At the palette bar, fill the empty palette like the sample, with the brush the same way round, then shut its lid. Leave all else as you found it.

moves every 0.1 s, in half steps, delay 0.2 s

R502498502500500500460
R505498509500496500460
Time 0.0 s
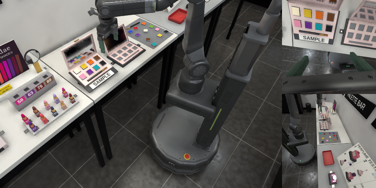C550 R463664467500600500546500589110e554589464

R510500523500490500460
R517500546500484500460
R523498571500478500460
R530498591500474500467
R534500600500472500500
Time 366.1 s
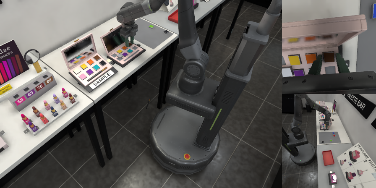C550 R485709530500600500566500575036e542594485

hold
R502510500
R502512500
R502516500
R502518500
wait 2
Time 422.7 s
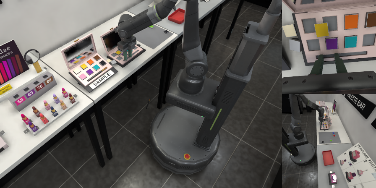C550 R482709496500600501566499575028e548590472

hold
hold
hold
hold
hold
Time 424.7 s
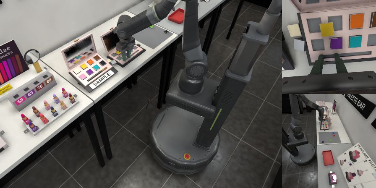C550 R481709495500600500566500575029e548590471

hold
hold
hold
hold
hold
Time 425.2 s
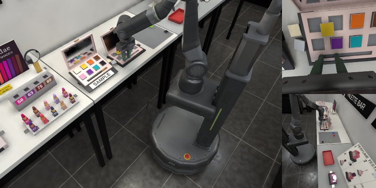C550 R481709495500600500566500575029e548590471

hold
hold
hold
hold
hold
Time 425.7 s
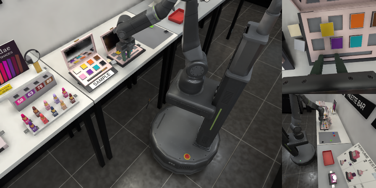C550 R481709495500600500566500575029e548590471

hold
hold
hold
hold
hold
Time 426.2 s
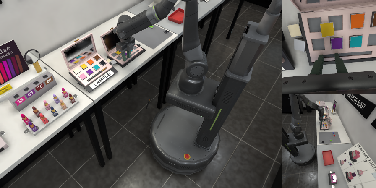C550 R481709495500600500566500575029e548590471

hold
hold
hold
hold
hold
hold
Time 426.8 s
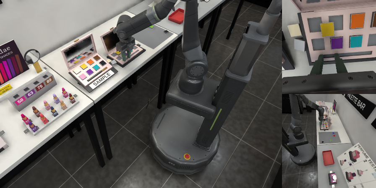C550 R481709495500600500566500575029e548590471

hold
hold
hold
hold
hold
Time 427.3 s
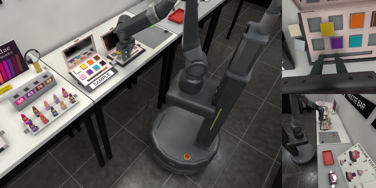C550 R481709495500600500566500575029e548590471

hold
hold
hold
hold
hold
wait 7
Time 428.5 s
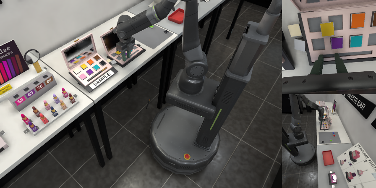C550 R481709495500600500566500575029e548590471

hold
hold
hold
hold
hold
hold
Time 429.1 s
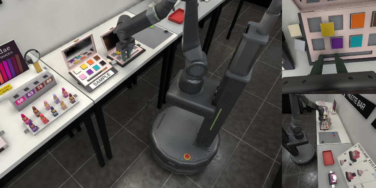C550 R481709495500600500566500575029e548590471

hold
hold
R502494500
R503482506
R514468526
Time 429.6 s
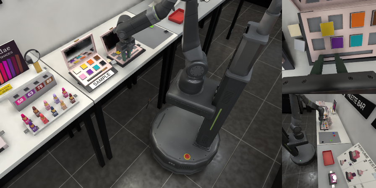C550 R481709495500600500566500575029e548590471

R526464553500500500492
R536476575500498500500
R542490587
R542498589500498500500
R539500583
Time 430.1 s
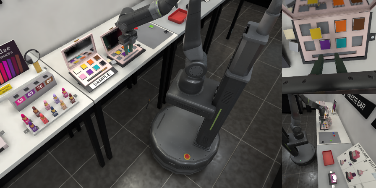C550 R485702505500600500565500576021e553589474

R533502568
R526504553
R518504536
R512506523
hold
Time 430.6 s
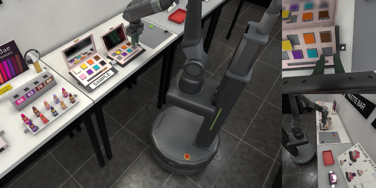C550 R495703525500600499565501576021e554589480

hold
hold
R502498500500498500500
hold
hold
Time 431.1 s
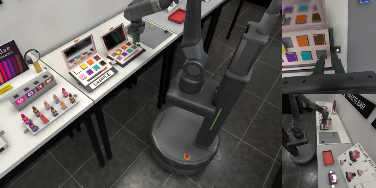C550 R496703527500600500564500577021e554590481

hold
R500510498503502504500
R499522496505502505500
R499524496
R500518498503500504500
R500514500
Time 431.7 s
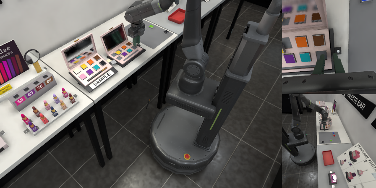C550 R496707527498600502565500576021e553590481

R500510500
hold
hold
R502500500500500500487
hold
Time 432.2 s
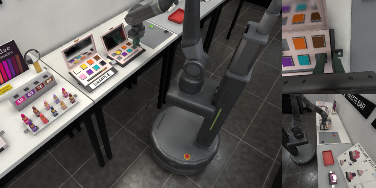C550 R495709527497600503565500576021e552590481

hold
R502498498
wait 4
R502498498
R504498497
R505498495500502500500
R507498493
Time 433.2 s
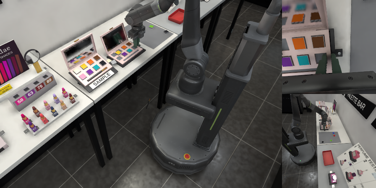C550 R496709527497600502565500576011e552590481

R507498495
R506498497
R504498497500500500500
R502498498500500498500
R502500498497500496500
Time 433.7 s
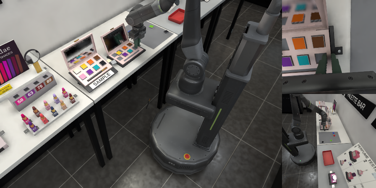C550 R497709526497600502566500575011e552590481

hold
R502500500500500498500
hold
R502498500500502500500
hold
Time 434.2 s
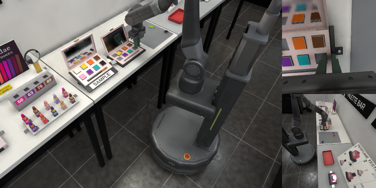C550 R497710526500600500566500575012e551590482

hold
R502498498500500500510
R502498498500500500509
hold
hold
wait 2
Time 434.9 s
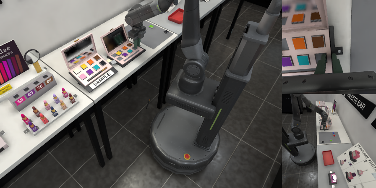C550 R497710526500600500566500575021e551590482

R502488500
R498474498
R479462485
R457462470500500500517
R436474455
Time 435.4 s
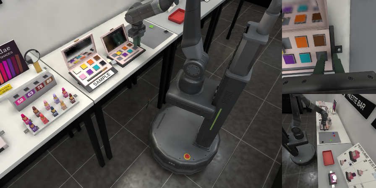C550 R495705525500600500566500575020e553590480

R423488447
R421496447
R428498450
R441500458
R455502468
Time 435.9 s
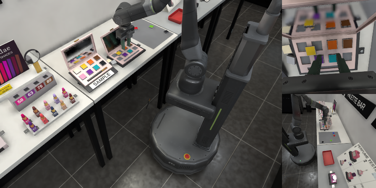C550 R476701512500600500566500575037e545592477

R470504478
R482502487
R493500493
R500500498
hold
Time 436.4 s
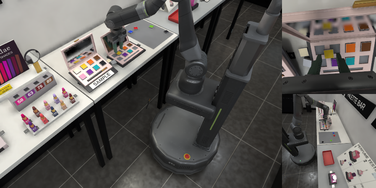C550 R468702506500600500566500575037e540593476

hold
hold
R502508500500498500500
R502516500500496500500
R502520500500494500500
R502518500
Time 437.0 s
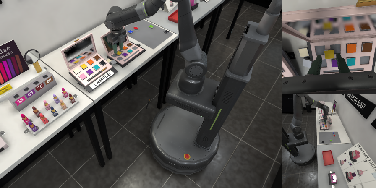C550 R468704506500600500565500576037e539594476

R504514499
R502508500
R502504502
hold
hold
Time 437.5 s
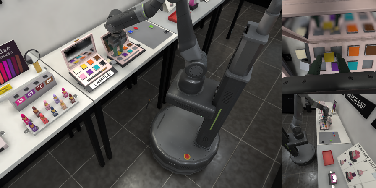C550 R468708507500600500564500577037e537595476

R502498498500500500488
hold
hold
hold
hold
hold
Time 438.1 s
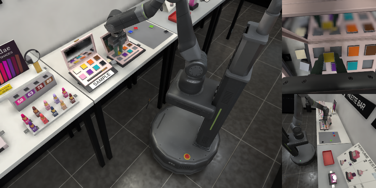C550 R468708506500600500564500577028e537595476

hold
hold
hold
hold
hold
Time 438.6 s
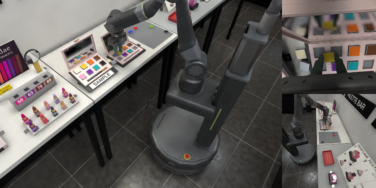C550 R468708506500600500564500577028e537595476

hold
hold
hold
hold
hold
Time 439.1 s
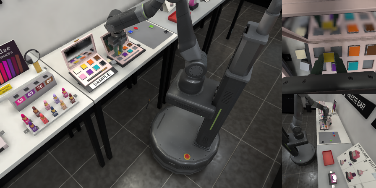C550 R468708506500600500564500577028e537595476

R502494502
R503488504
R504484512500504500500
R507484519500506500500
R508490525
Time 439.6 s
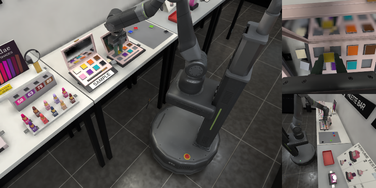C550 R469706508500600500564500577028e538594477

R508496523500502500500
R504498516
R503498506
hold
hold
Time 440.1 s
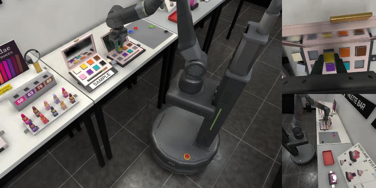C550 R470704512500600500566500575028e538594478

hold
hold
hold
hold
hold
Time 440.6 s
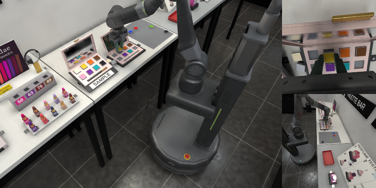C550 R470705512500600500566500575028e538594478

hold
hold
hold
hold
hold
hold
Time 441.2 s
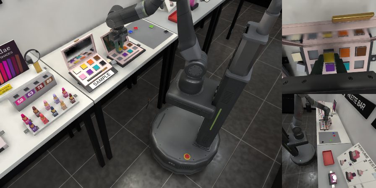C550 R470705512500600500566500575028e538594478

hold
hold
hold
hold
hold
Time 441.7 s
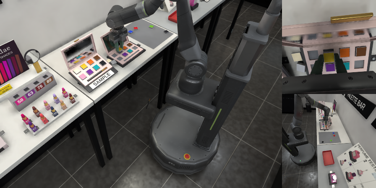C550 R470705512500600500566500575028e538594478

hold
hold
hold
hold
hold
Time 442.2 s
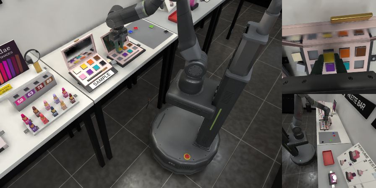C550 R470705512500600500566500575028e538594478

hold
hold
hold
hold
hold
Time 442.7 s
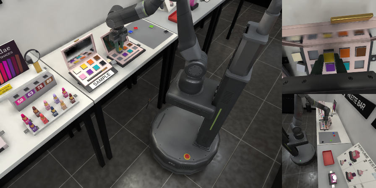C550 R470705512500600500566500575028e538594478

hold
R502504500
R500510500
R500512500
R502508500
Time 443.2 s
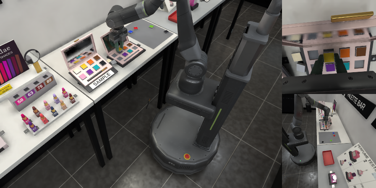C550 R470705512500600500566500575028e538594478

R502504500
hold
hold
hold
hold
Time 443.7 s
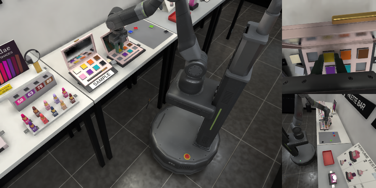C550 R469707512500600500566500575028e537595479

hold
hold
hold
hold
hold
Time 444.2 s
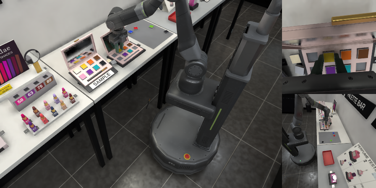C550 R469707512500600500566500575028e537595479

hold
hold
hold
hold
hold
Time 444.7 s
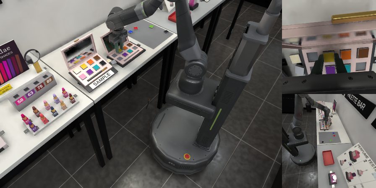C550 R469707512500600500566500575028e537595479

hold
hold
hold
hold
hold
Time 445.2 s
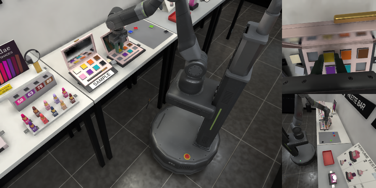C550 R469707512500600500566500575028e537595479

hold
hold
hold
hold
hold
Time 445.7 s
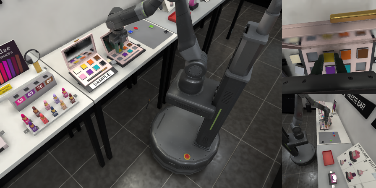C550 R469707512500600500566500575028e537595479

hold
hold
hold
hold
hold
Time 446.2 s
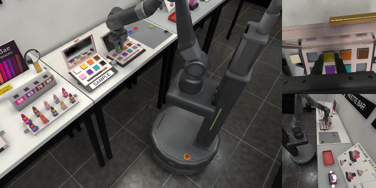C550 R469707512500600500566500575028e537595479

hold
hold
hold
hold
R504500497
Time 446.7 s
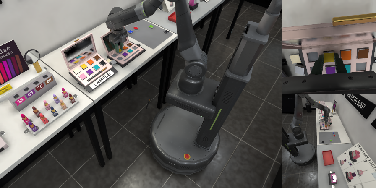C550 R469707512500600500566500575028e537595479

hold
R502498500
hold
R502496500
hold
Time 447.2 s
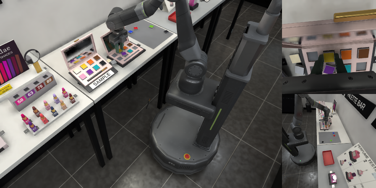C550 R470707512500600500566500575028e537595479

R502498500
hold
hold
hold
hold
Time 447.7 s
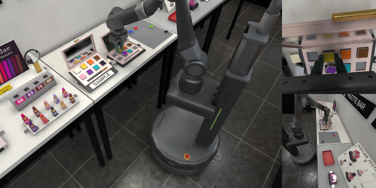C550 R470707512500600500566500575028e537595479

hold
hold
hold
hold
hold
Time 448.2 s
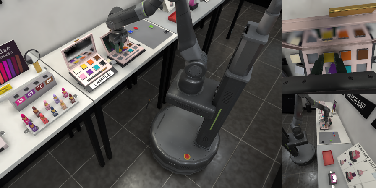C550 R470707512500600500566500575028e537595479

hold
hold
hold
hold
hold
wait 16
